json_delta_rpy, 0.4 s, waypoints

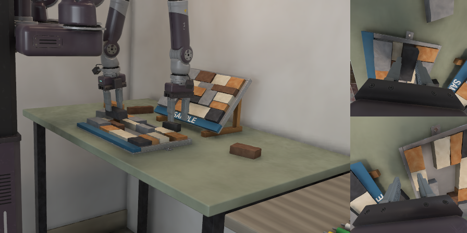R 440 -118 80, -1 0 -100, -100 0 1, 45. L 302 121 81, 11 2 -99, 99 12 11, 38. Base. Camera -369 -1373 413, 52 82 -22, 85 -53 5

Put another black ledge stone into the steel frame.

{"right": {"position": {"x": 0.0, "y": 0.2, "z": 0.0}}, "left": {"position": {"x": -0.2, "y": 0.7, "z": -1.6}, "rotation": {"roll": -0.1, "pitch": -1.7, "yaw": -0.5}, "grip": 0.29}, "base": {"forward": 0.0, "left": -0.1, "turn_left": 0.0}}
